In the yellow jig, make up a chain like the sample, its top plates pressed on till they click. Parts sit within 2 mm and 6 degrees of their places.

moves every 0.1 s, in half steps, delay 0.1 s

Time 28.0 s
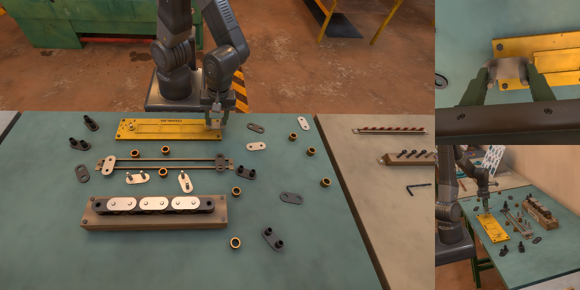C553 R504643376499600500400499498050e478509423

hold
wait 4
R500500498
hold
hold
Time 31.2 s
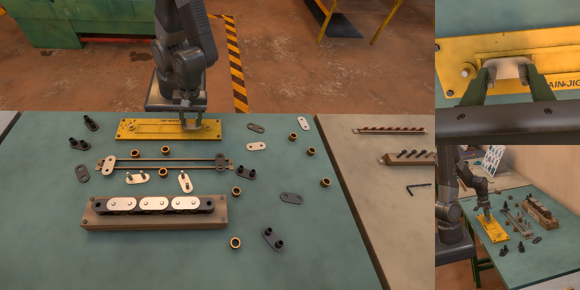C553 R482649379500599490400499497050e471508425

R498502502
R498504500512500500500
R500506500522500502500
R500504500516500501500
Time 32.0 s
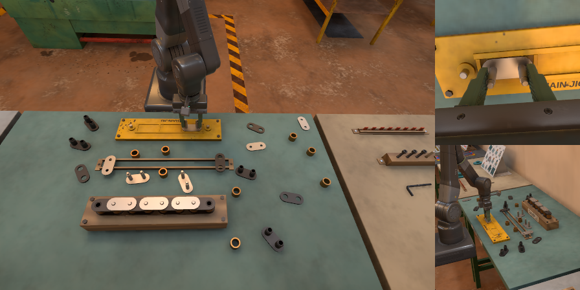C553 R482650380500600499400500496050e473509421

hold
R500500500
R500498500
R500484500
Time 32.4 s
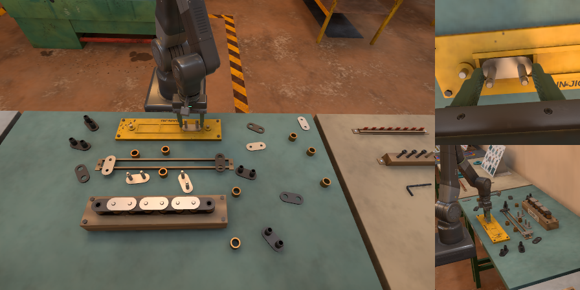C553 R482650380500600500400500496064e473509420

R500466500
R498442498500506500500
R500426490500512500500
R497442467500522500500
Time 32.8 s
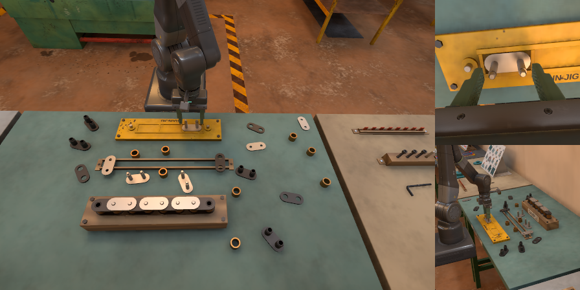C553 R482643379500600500400500498064e468507428

R497468443500530500500
R499490433502534500500
R500500437500536500500
R500502439500536500500
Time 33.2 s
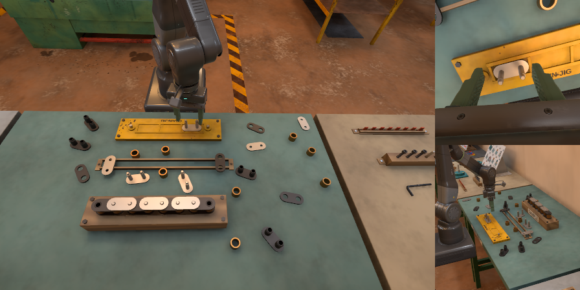C553 R481635369500600500402500518064e466507429

R499502441500536500500
R497502441500536500500
R497502441498536500500
R497502441498536500500
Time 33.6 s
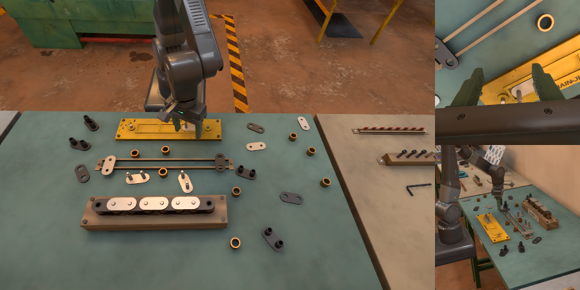C553 R481635356500600501410500545064e470509418

R499502443500536500500
R499502443500536500500
R499502441498536502500
R497502441498536502500
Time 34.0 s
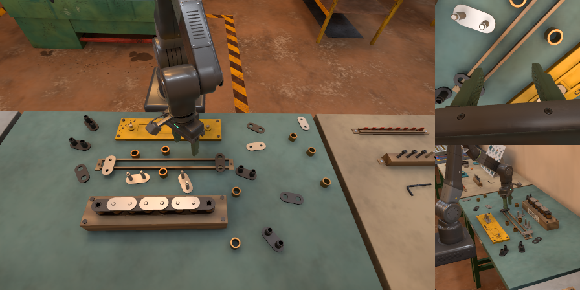C553 R481636343500600501426500567064e472512408

R497504443500534500500
R497510441500532500500
R499520443498530500500
R500528462498524500500
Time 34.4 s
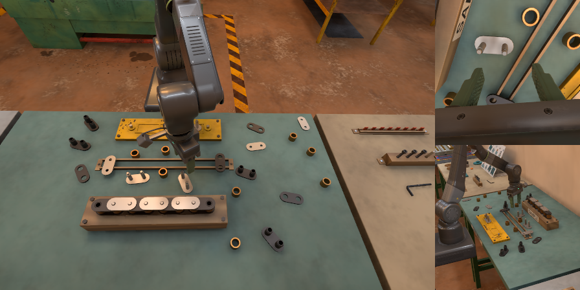C553 R481637330500600500446499584064e474516398

R499528484498516500500
R499516496
hold
R500500502500500500500
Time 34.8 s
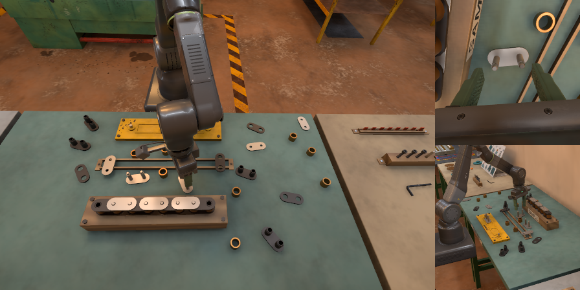C553 R481643324500600500457500590064e476520391

hold
R500500502
R498512502
R497526504
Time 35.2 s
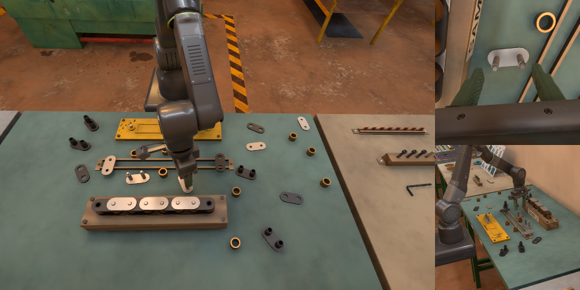C553 R481643324500600500457500590064e476520391

R497536504
R499540504
R500536502
R500524502
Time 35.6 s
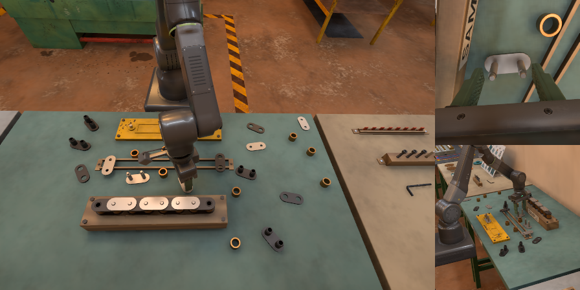C553 R480650324500600500457500590064e477523386

R500512502
hold
hold
R498498502500498500460
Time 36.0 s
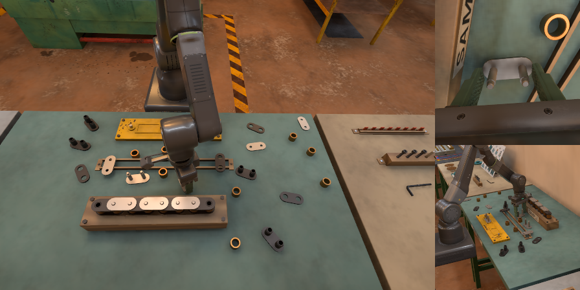C553 R481654324500600500457500590064e478524384

R498498502500498500460
R500498502500500500460
hold
hold
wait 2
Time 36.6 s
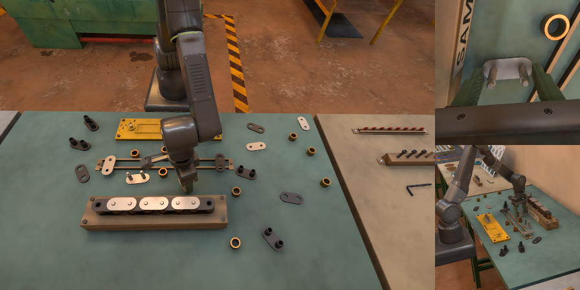C553 R481654324500600500457500590064e478524384

hold
R498498502500500500460
R498498502500500500490
R500498502500500500490
R500498502500500500490
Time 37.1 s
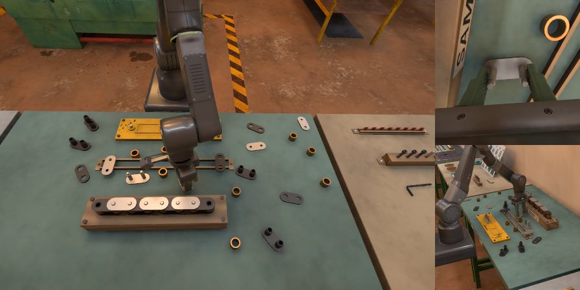C553 R480654324500600500457500590050e478524384

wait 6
R499498504
hold
hold
hold
R500482502
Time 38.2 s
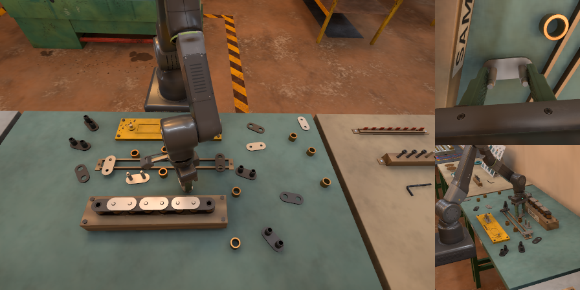C553 R480654325500600500457500590050e478524384

R499462504500498500500
R496440512498488500500
R490428523500478500500
R482438548500472500500
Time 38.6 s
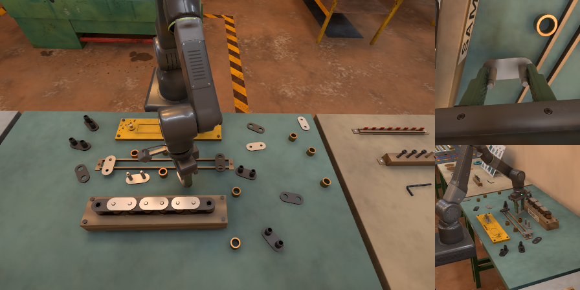C553 R480645326500600500451500587050e476521389

R477460567500468500500
R476476571500464500500
R478486563502464500500
R478492559502464500500
